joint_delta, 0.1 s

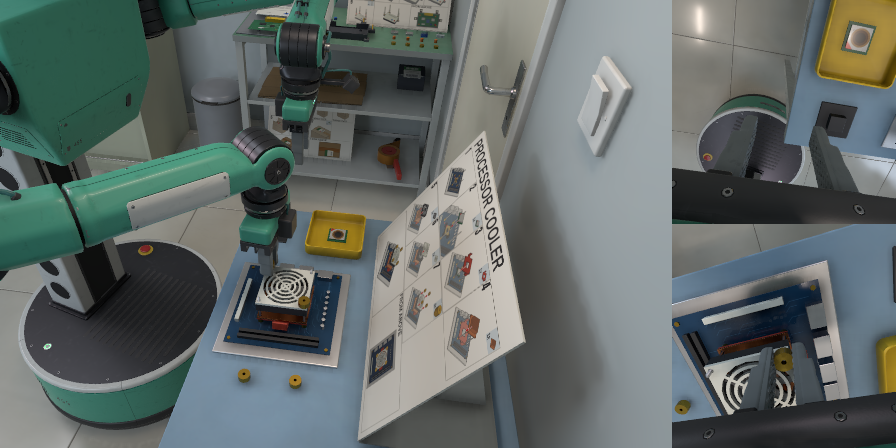R joints 93 38 -94 97 -89 88 49, 609 -174 75, 0 -1 -100, -17 98 -1, 16. L joints 102 29 -96 103 101 -87 88, 552 72 139, 0 -1 -100, 25 -97 1, 48. Torso joints 507. Camera 909 -685 675, -26 71 -66, 93 37 4

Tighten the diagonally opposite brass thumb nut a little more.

R516500489501509495635492 L504500503498505496499500 T494
